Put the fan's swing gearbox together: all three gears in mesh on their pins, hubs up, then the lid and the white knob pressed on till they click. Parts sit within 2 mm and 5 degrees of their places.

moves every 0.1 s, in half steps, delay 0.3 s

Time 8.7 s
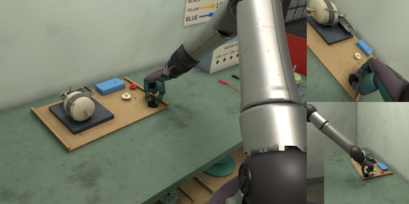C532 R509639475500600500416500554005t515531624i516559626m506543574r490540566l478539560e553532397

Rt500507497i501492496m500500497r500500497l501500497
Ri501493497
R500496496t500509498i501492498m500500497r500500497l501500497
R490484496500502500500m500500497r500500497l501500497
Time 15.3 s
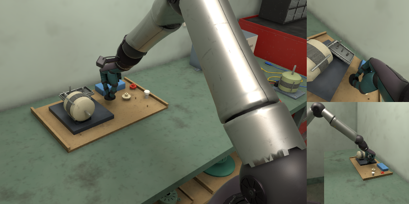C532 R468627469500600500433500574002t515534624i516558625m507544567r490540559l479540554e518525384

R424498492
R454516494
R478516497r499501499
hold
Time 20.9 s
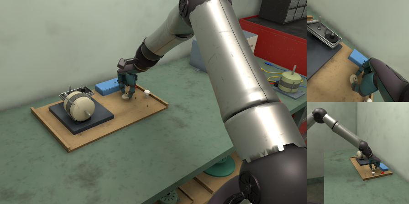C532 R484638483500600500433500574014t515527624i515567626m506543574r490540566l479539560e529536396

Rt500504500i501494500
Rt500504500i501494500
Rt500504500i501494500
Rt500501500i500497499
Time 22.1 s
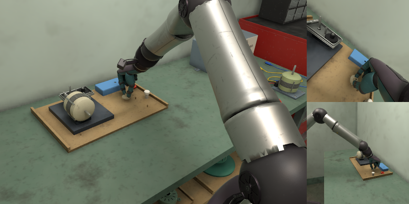C532 R484637483500600500433500574001t514533624i516556625m506544570r490540562l479540556e528535396

R406432454m500500497r500501498l500500498
R396440449
R391446447
R387454447m500501499r500501499l500501499
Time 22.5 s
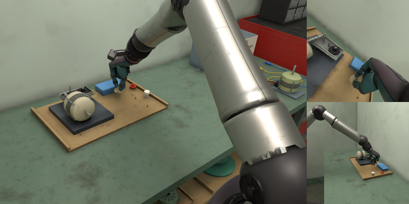C532 R473627478500600500433500574001t515534624i516556625m506544567r490540559l479540554e522530389

R387460447
R398474451
R414486458t502507498r500501499
R443498471
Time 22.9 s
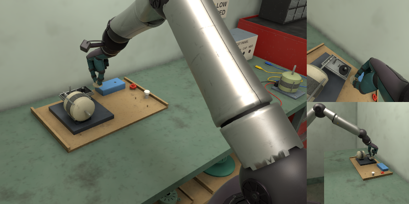C532 R455619470500600500433500574002t515534624i516556625m506545565r490541558l478541552e511527381

R469502483
hold
hold
R500498498500500502500
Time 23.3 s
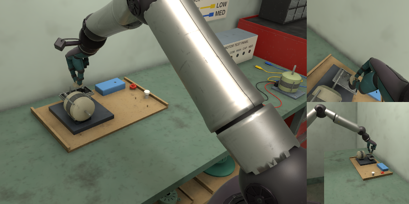C532 R443618464501600500433501574002t515534624i516556625m506545565r490542557l478541552e504528376

hold
hold
R502500500
R502504500
R502510500
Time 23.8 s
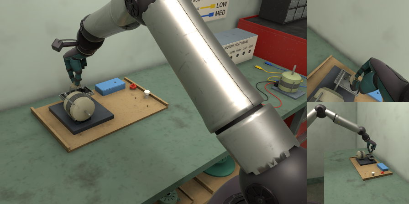C532 R443618464500600500433500574002t515534624i516556625m506545565r490542557l478541552e504528376

R502518500
R502526500
R504534500e488520507
R502532500e488518505
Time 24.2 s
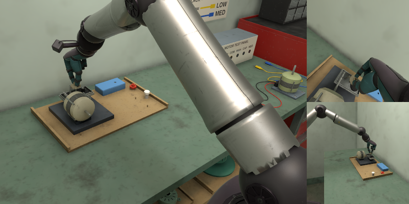C532 R443620464500600500433500574002t515534624i516556625m506545565r490542557l478541552e504529377

R502524500e490516504
R502512498e496508504
R502504498e498504502
Re500502502
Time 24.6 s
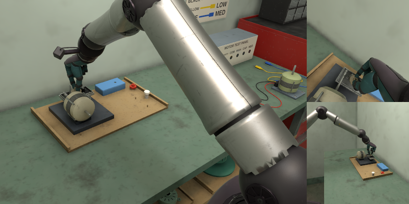C532 R443625464500600500433500574002t516533624i516556625m506545565r490542557l478541552e502532378

hold
hold
hold
Rt500503499i500497499
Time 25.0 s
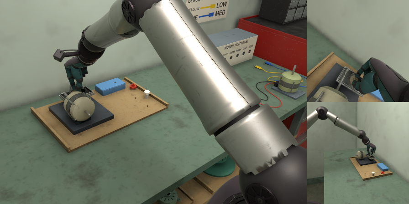C532 R443626464500600500433500574002t516533624i516556625m506545565r490542557l478541552e502532378

R502496500t499500500i500499500
Rt500498500i500502500
Rt500496500i499504500
Rt501494500i499508500m500500502r500500502l500500502
Rt500496500i499508500m500498504l500500503
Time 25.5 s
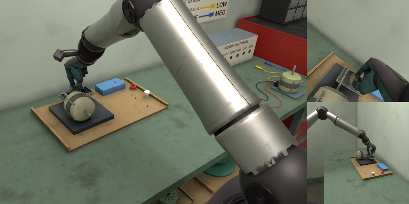C532 R443626464500600500433500574004t515532624i516556626m506545565r490542557l478541552e503532378

Rt500499500m500499503r500498506l500500503
Rt500502500i500502500m500498505r500499505l501498505
R508494504t500494500i500508500r500500504l501498503
R521486515m500499504r500500502l501499503
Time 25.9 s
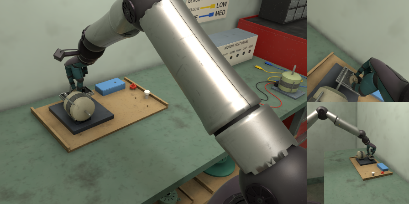C532 R443625464500600500433500574012t515527624i515564625m507544568r490541560l478541555e503532378

R542482532r500500502
R567486553m500501502
R585494568l500500501
R596502578
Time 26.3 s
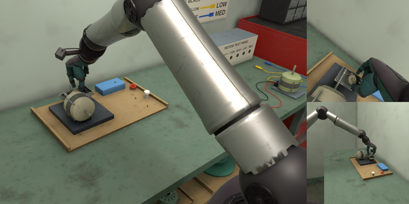C532 R445624466500600500433500574020t515522624i515572625m507542573r490541565l479539559e504531379

R600506579
R600510581
R602514581
R600516581
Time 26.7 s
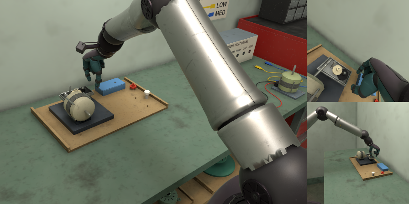C532 R460624478500600500433500574022t515521624i515573625m507543574r490541566l479539559e513534387

R600520579
R596524576
R585528568
R569530553
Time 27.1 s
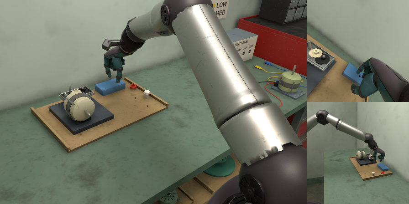C532 R476626492500600500433500574022t515521624i515573625m507543574r490541566l479539559e522541396

R548524536
R525514517
hold
hold
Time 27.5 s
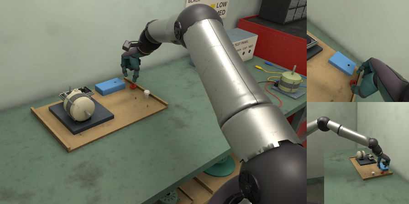C532 R488631502500600499433500574022t515521624i515573625m507543574r490541566l479539559e529550403

hold
R500512496
R500526496
R500538496
R500538498
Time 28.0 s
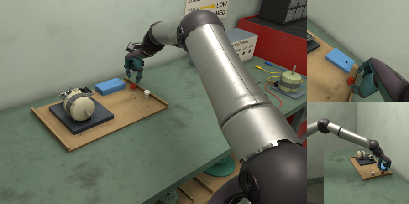C532 R489632503500600500433500574022t515521624i515573625m507543574r490541566l479539559e530552404

R500530498
R500522498
R502512496
hold
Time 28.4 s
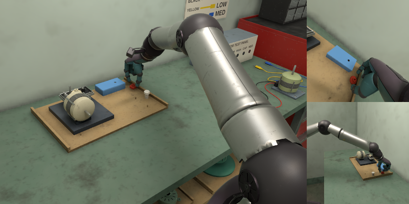C532 R489638503500600500433500574022t515521624i515573625m507543574r490541566l479539559e530555405

hold
hold
R500498498t500505500i500495500
R500500498
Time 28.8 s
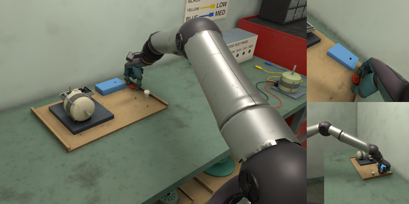C532 R489641503500600500433500574022t515521624i515573625m507543574r490541566l479539559e530556405

Rt500505500i500495500
Rt500504500i500495500
Rt500504500i500495500
Rt500504500i500495500
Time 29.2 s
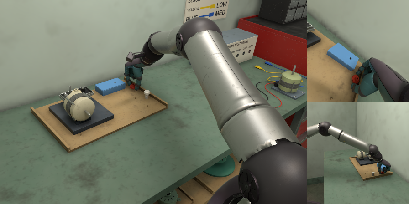C532 R489641503500600500433500574015t515526624i515568625m507543574r490541566l479539559e530556405

Rt499500500i500499500
Rt500504499i501495499m500500499l500500499
Rt500505498i501494498m500500497r500500497l500500497
Rt501507498i501493498
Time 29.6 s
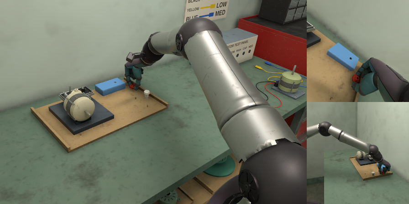C532 R489641503500600500433500574011t515528625i515565626m507543574r490541566l479539559e530556405

R498488496m500500497
R494470492m500500497r500500497l501501498
R481448481m500500497l501501498
R460430464m500500497r500500497l500501498e468436467
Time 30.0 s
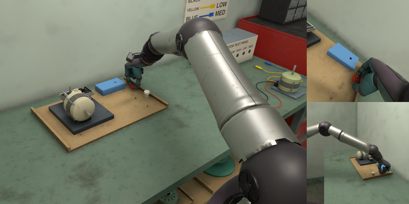C532 R489641503500600500433500574010t515528624i516564625m507543571r490541563l479539557e530556405

R439422445
R425422431t501506499m500501498r499501498l500500499
R416428424
R410436420
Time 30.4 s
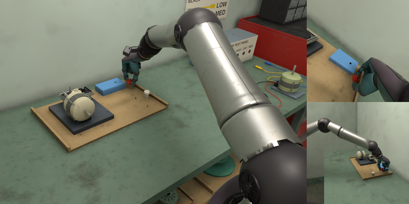C532 R484631499500600500433500574010t515528624i516564625m507543567r491541560l479541554e526547401

R406444416
R404452414
R402458412
R402464412
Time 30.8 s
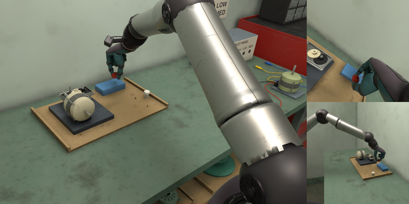C532 R469621486500600500433500574011t515528624i516564625m507544566r490541559l478540554e518535391

R400470413
R402480412
R412494422
R431510437
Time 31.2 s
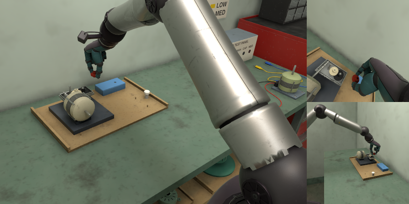C532 R453615472500600500433500574011t515528624i516564625m507544566r490541559l478540554e510528381

R454516458
R477514477
hold
hold
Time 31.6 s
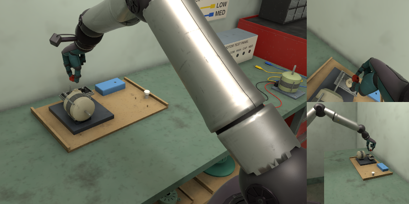C532 R440615461500600500433500574011t515528624i516564625m507544566r490541559l478540554e503527374

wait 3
R502498500
hold
hold
R502500500
R502504500
R502510500
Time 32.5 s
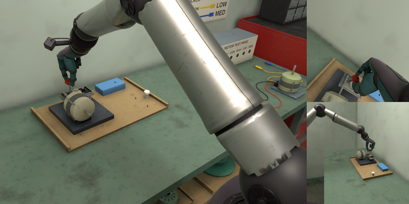C532 R439616460500600500433500574011t515528624i516564625m507544566r490541559l478540554e502527373

R502518500
R502528500
R502536498
R502540498
R502538498
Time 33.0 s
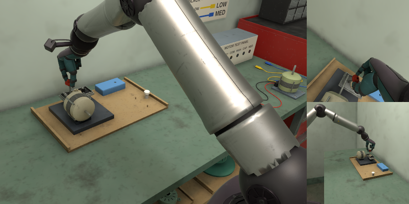C532 R439618461500600500433500574011t515528624i516563625m507544566r490541559l478540554e502528374

R502528500
R502520500
hold
hold
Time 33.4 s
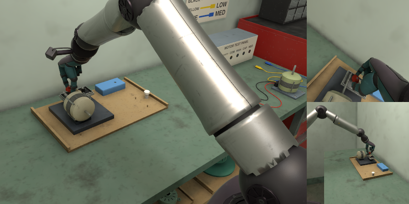C532 R439624460500600500433500574011t516528624i516563625m507544566r490541559l478540554e501531376

hold
Rt501505499i500496499
R502496498t500502500i500499500
Rt500499500i500501500
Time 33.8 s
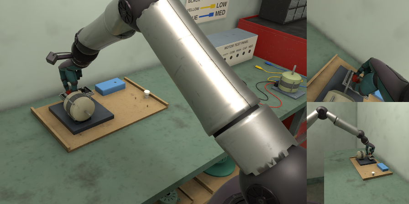C532 R439626460500600500433500574011t516528624i516563625m507544566r490541559l478540554e501532377

Rt499497500i500503500
Rt500495500i500505500
hold
Rt500498500i500503500m500500502r500500502l500500502
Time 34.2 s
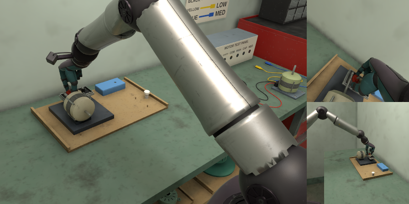C532 R439626460500600500433500574013t516527625i516564625m507544566r490541559l478540554e501531376

Ri500502500m500499504
R506494506t500490500i500511500m500499505l500500503
R515484519t499478500i499523500m499499505r500500502
R532478541t500471500i500529500m499500504
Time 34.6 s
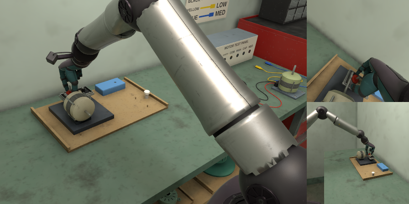C532 R439626460500600500433500574019t516523625i516569625m507544567r490541560l478540555e501531376

R551478566t500478499r500500502l500500502
R566486585i500510499r500500502e530530549
R575494597r500500502e535542556
R577504601m500500501r500500502l501499501e537552562
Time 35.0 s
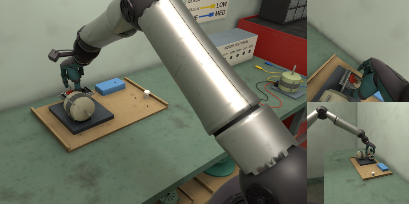C532 R442624464500600500433500574057t515498625i515596626m506543573r490541562l478540557e504532379

R577510603e541562566
R577518601r500499501e543574568
R575528597r500499501
R564536581
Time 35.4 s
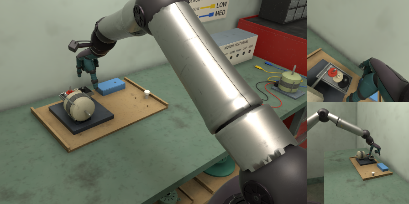C532 R453623480500600500433500574065t515492624i515601625m506543574r490541565l478540559e510539389

R549542562502502500500
R532536537
R515522517
R506508504
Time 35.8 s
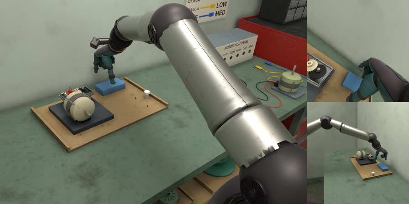C532 R465628496500600499433500574065t515492624i515601625m506543574r490540566l479539559e516553399

hold
R502500496500500500500
R500498498
hold
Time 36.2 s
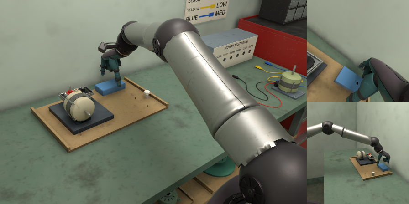C532 R468632499500600500433500575065t515492624i515601625m506543574r490540566l479539559e517556400

hold
hold
hold
hold
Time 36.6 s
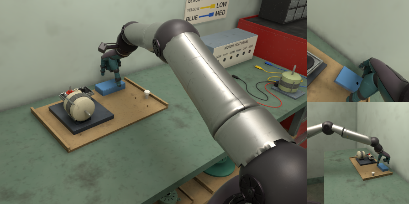C532 R467632499500600500433500575065t515492624i515601625m506543574r490540566l479539559e517557401

hold
R500496496
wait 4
Ri501501500
Rt500499500i503502500m500501511
Rt500497500i506503500m499513534
Rt500496499i507504499m499544547
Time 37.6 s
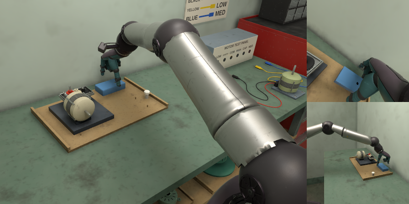C532 R467632499500600500433500575065t515492624i515601625m506543574r490540566l479539559e517556400

Ri506503499m501558537
Rm501543516
Rm501523502
Rm501510500
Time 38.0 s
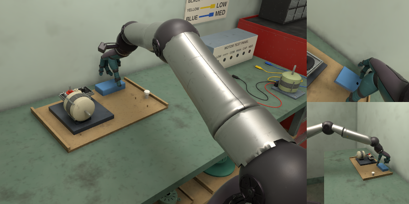C532 R467632499500600500433500575089t516489623i522605624m505581623r490540566l479539559e517557400

hold
hold
Rm500501500
hold
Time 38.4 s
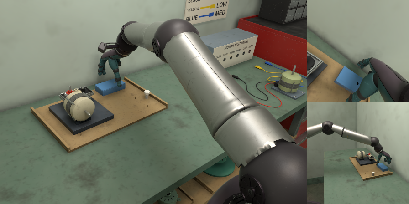C532 R467632499500600500433500575096t515488623i524605624m507606626r490540566l479539559e517557400

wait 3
R502504496t499510501i500492501m500494499
R502512496500498500500t499516501i500484501m500488499
R502520494t500515501i500485501m500488500
R500524496t500505500i500495500m500489500
R500524496t500503500i500498500m500494500
R500522498t500503500i500499500m499500500
